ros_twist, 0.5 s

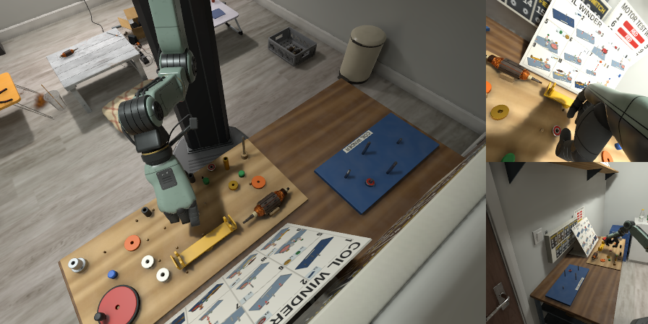R 608 -64 54, 1 0 -100, 99 14 1, 13, tips 22 34 129, 23 79 130, 8 52 89, -13 49 80. Base. Camera 902 35 673, -54 9 -84, 23 97 -5

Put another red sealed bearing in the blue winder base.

twist: {linear: {x: 0.002, y: 0.001, z: -0.074}, angular: {x: 0.00, y: 0.01, z: 0.00}}
gripper: {position: 0.013}
thumb: {thumb_x: 0.000, thumb_y: 0.000, thumb_z: 0.000}
index: {index_x: 0.000, index_y: 0.000, index_z: 0.000}
middle: {middle_x: 0.000, middle_y: 0.000, middle_z: 0.000}
ring: {ring_x: 0.000, ring_y: 0.000, ring_z: 0.000}
cmd_vel: {linear: {x: 0.000, y: 0.000}, angular: {z: 0.000}}
